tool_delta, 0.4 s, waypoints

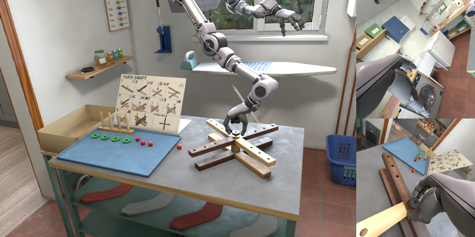R 208 572 1099, 0 100 0, -88 0 48, 40, tips 15 19 124, 23 74 125, 5 74 125, -11 41 64, -27 38 58. L 617 255 1662, 36 91 -23, -38 36 85, 96, tips 15 12 123, 26 -105 124, 5 -106 125, -16 -106 122, -40 -102 103. Base. Camera 691, -3 41 91, 100 7 0

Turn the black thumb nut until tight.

R500500500500500444501t500499500i500500500m500500500r500500501l500500500 L499500500 B500500500
